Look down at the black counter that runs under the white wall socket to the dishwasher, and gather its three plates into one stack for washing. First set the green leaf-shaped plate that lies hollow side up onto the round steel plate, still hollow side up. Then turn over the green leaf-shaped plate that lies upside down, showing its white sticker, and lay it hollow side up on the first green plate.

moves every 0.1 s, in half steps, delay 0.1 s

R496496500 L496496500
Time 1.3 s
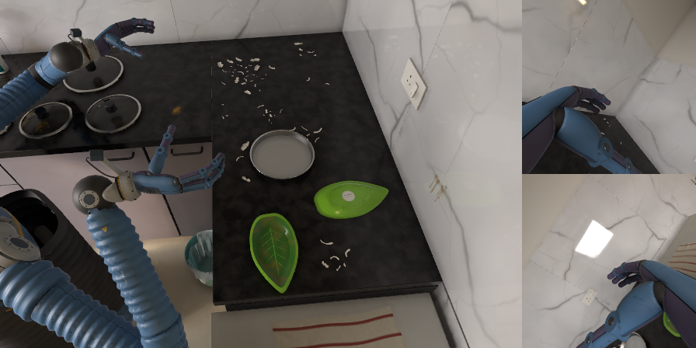C553 R459649382559485580581512443116t515473639i523611642m506611642r489611637e441746281 L407659501599515496494514401116t515527639i523389642m506389642r489389637e277724546

R496486500t500503501i500496500m500496500r500496500
R496472500t500506502i500493500m500493500r500493500
R496472500t500509502i500490500m500490500r500490500
Rt500510501i500490500m500490500r500490500
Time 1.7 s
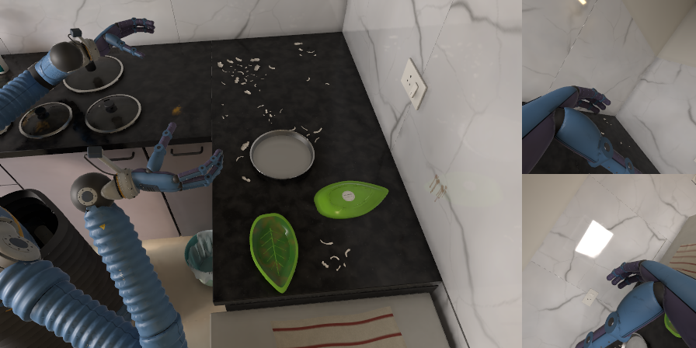C553 R459646382559485580581512442109t515479641i523603642m506604642r490604637e441740279 L407659501599515496494514401116t515527639i523389642m506389642r489389637e277724546

Rt500509503i500490500m500489500r500490500
Rt500509501i500490500m500489500r500490500
Rt500511500i500490500m500489500r500489500
Rt500512500i500489500m500490500r500489500
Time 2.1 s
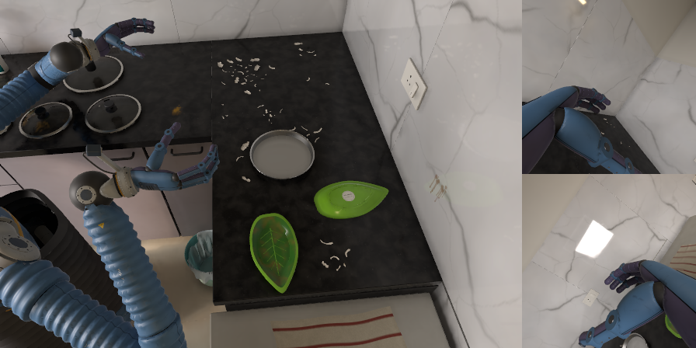C553 R459646382559485580581512443081t515493643i523590642m506589642r490590637e441740279 L407659501599515496494513401116t515527639i523389642m506389642r489389637e277724546

R494494499t500504500i500489500m500490500r500489500
R492492501t500503500i500489500m500490500r500490500
R492492501t500504498i500490500m500489500r500490500
R494492499t500506499i500490500m500489500r500490500
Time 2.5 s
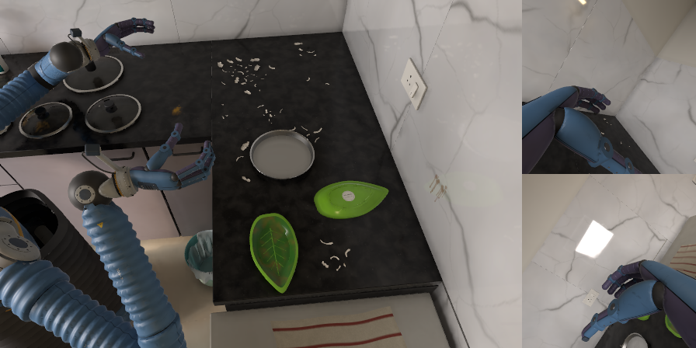C553 R459645382559485580581512442062t515498643i523575642m506576642r490577637e441739279 L407659501599515496494514401116t515527639i523389642m506389642r489389637e277724546

Rt500506501i500495500m500494500r500490500
Rt500507501i500495500m500495500r500495500
Rt500510501i500496500m500496500r500497500
Rt500511501i500496500
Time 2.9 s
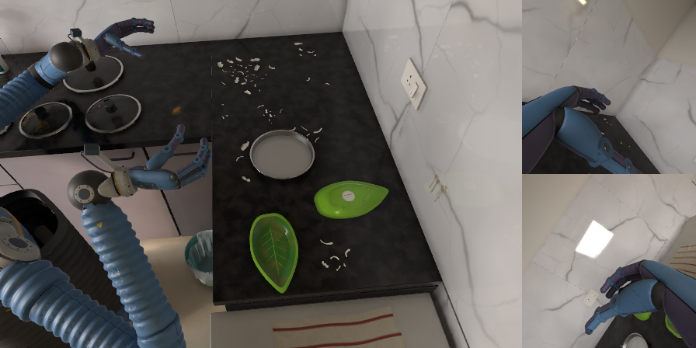C553 R459645382559485580581512442045t515507644i523568642m506567642r490568637e441739279 L407659501599515496494514401116t515527639i523389642m506389642r489389637e277724546

Rt500507500i500499500m500499500 Le494488503
Rt500509501i499493498m500496499 Le477458510
Rt499500500i500499500m500499500 L496496500e468444513
Rt500502500i500501500 Le464438512
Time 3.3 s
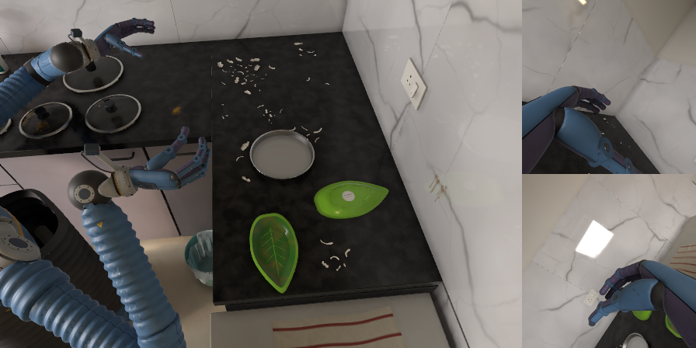C553 R459645382559485580581512443031t515517645i522562641m506564642r490567637e441739279 L407659501599515497495514401116t515527639i523389642m506389642r489388637e273716548

Rm500502501 Le469440509
Rt500502500m500501500 Le469440507
Le479460504
hold
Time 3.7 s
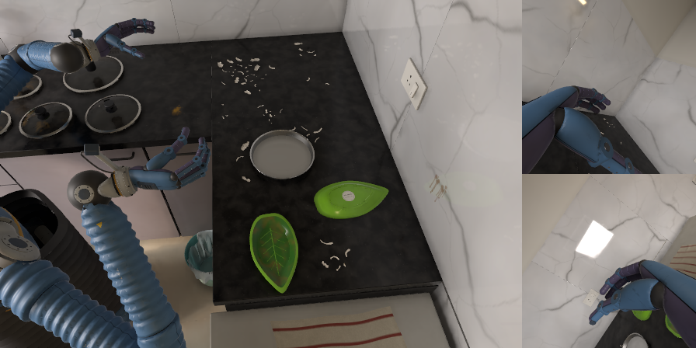C553 R459645382559485580581512443033t515517645i523566642m506565642r490567637e441739279 L407659501599515497495514401116t515527639i523389642m506389642r489388637e266705549

hold
hold
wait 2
R494490499e503508510 L496490498e517522496
R494480499e509512527 L494478497e533546492
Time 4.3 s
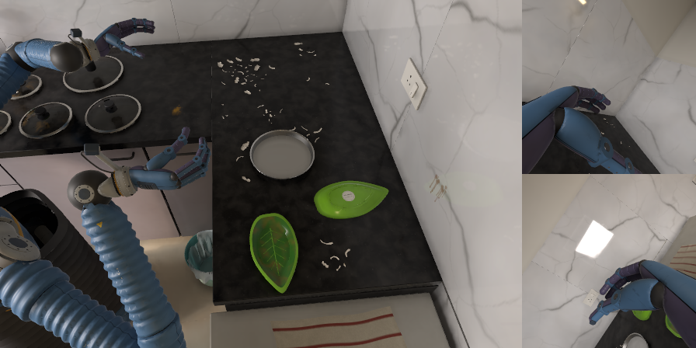C553 R459645382559485580581512443033t515517645i523566642m506565642r490567637e442739279 L407659501599515496494514401116t515527639i523389642m506389642r489388637e267706549

R494470497e512510539 L494468499500500498500e540552486
R494462497e511506545 L496462500e538544480
R494454499500500498500e511498549 L496454498e539532476
R494444499e513490552 L494446497e541524472
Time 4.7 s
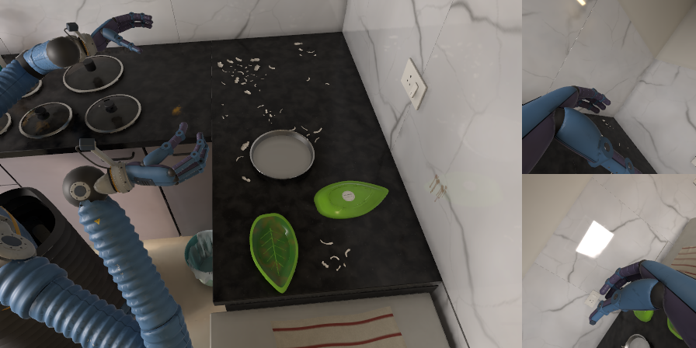C553 R458638381559485580581512443033t515517645i523566642m506565642r490567637e444737288 L407652501599515496494514401116t515527639i523389642m506389642r489388637e275713545

R496446500e511488551 L496450502e537522472
R498448502e507486547 L498450502e531508473
R498450502e505486545 L498452500e525500475
R496454500e503486543 L496454500e523498476
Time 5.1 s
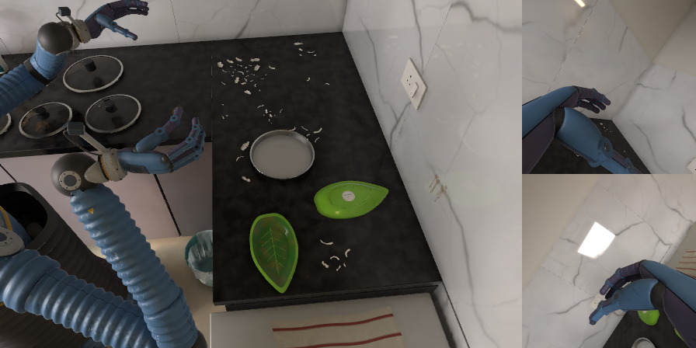C553 R458627381558485580581511443033t515517645i523566642m506565642r490567637e446732298 L407641500599515496494514401116t515527639i523389642m506389642r489388637e281714540

R496456500e500488538 L496458500e520496478
R496460502e496488534 L498462500e516492480
R496456502e498486534 L498456500e516490478
R496454500e498484538 L496454500e521492476
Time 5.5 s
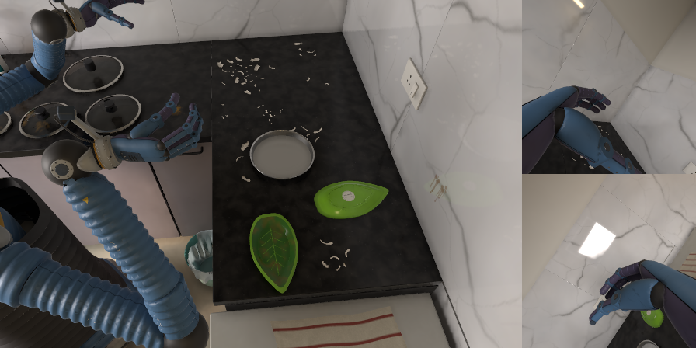C553 R458619381558485580581511443033t515517645i523566642m506565642r490567637e447727305 L407633500599515496494514401116t515527639i523389642m506389642r489388637e285712536

R496456502e498484536 L496456500e519490476
R496458502e496484534 L498460500e516490478
R498456502e496482536 L498458502e519490476
R498458500e494484536 L496460502e516490478
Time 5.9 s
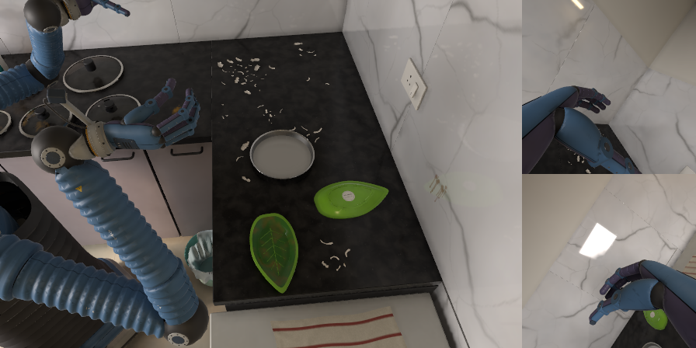C553 R458610381558485580581511443033t515517645i523566642m506565642r490567637e447722313 L407624500599514496494514401116t515527639i523389642m506389642r489388637e288709531

R496456500e496482536 L496458500e519488476
R496458502e494484534 L496460500e519490476
R496458502e494482536 L496458500e519488474
R496458502e492484537 L498460500e519488474
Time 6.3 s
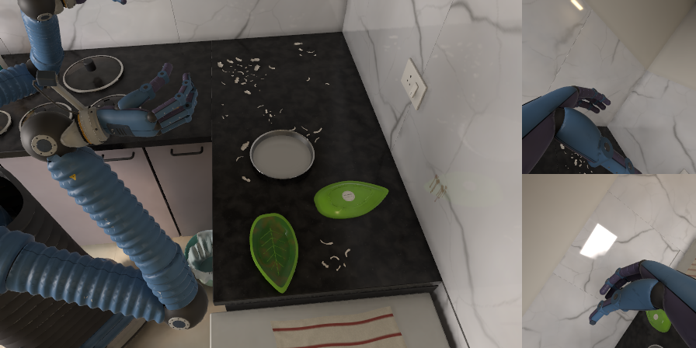C553 R458602382558485580581511443033t515517645i523566642m506565642r490567637e446716320 L407615501599514496494514401116t515527639i523389642m506389642r489388637e292706527

R496456500e492482541 L498460502e521490472
R496458502e491482543 L496458502e524490468
R496458502e491482547 L496460500e526492467
R496456502e492482553 L496458500e530494461
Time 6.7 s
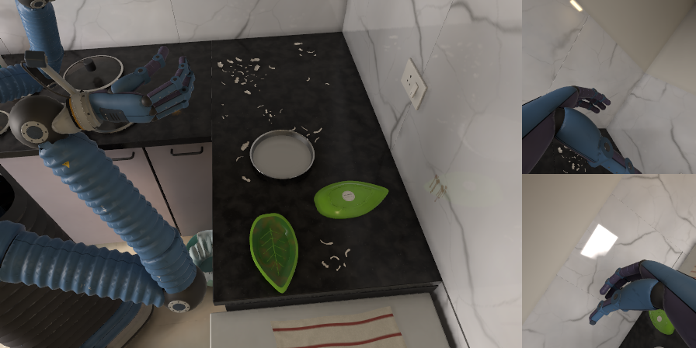C553 R458593382558485580581511443033t515517645i523566642m506565642r490567637e445711329 L407607501599514496494514401116t515527639i523389642m506389642r489388637e296703521

R498460500e490484559 L498460500500500500500e535498456
R498468500e485492561 L498468502e533504455
R496476500e481500560 L496478500e529510453
R494484501500500500500e484506559 L496488500e529520453
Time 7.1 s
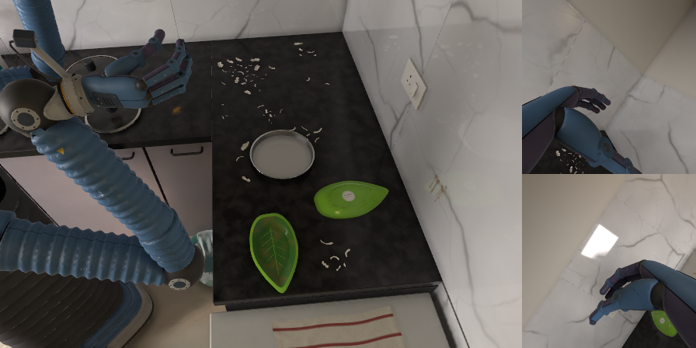C553 R459586382558485580581511443033t515517645i523566642m506565642r490567637e443707342 L407600501599515496494514401116t515527639i523389642m506389642r489388637e303703512

Re488510541 Le524516466
hold
hold
hold
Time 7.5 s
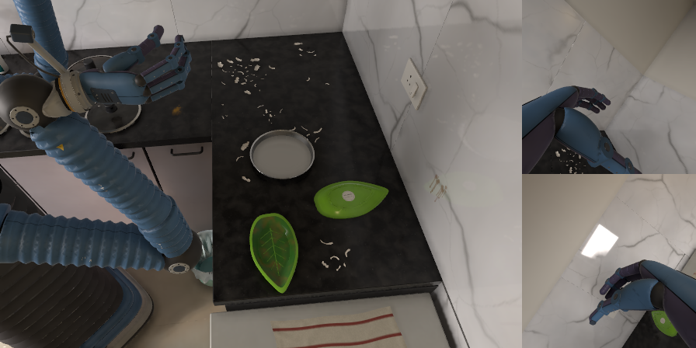C553 R459586382558485580581511443033t515517645i523566642m506565642r490567637e442708347 L407600501599515496494514401116t515527639i523389642m506389642r489388637e306706508

hold
R496494500e491510527
Re485512569
Re478512596
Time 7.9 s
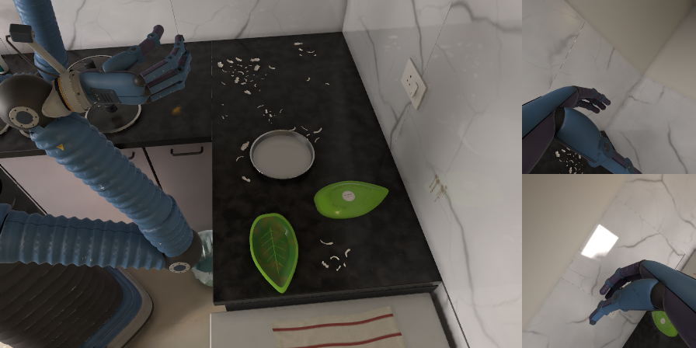C553 R459585382558485580581512443033t515517645i523566642m506565642r490567637e441708354 L407600501599515496494514401116t515527639i523389642m506389642r489388637e306705508

Re473510604
Re471504601
Re469500599
Re465498599
